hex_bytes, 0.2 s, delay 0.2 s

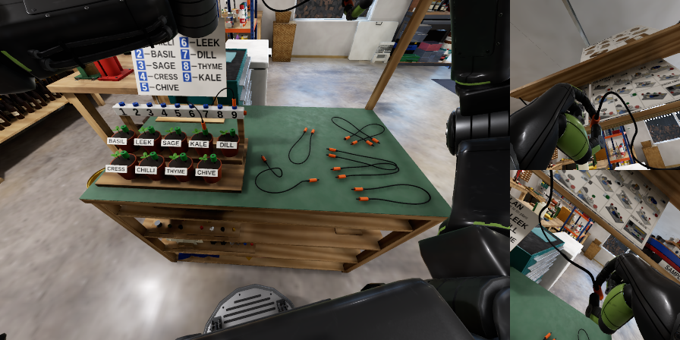R 190 43 492, -7 84 53, -5 -54 84, 1, tips 17 35 106, 19 56 108, 6 45 63, -10 43 56, -22 42 51. L -29 -50 511, 29 20 93, 17 95 -26, 2, tips 17 -34 107, 20 -56 109, 7 -45 62, -10 -43 56, -22 -42 50. Base. Camera 494, 0 74 67, 100 0 0

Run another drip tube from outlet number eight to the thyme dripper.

83D6BF98C9C07D2822FFF8008008008008008008008008008008008008008008008E468F82D8928328C3FFF800800800800800800800800800800800800800800800800800800
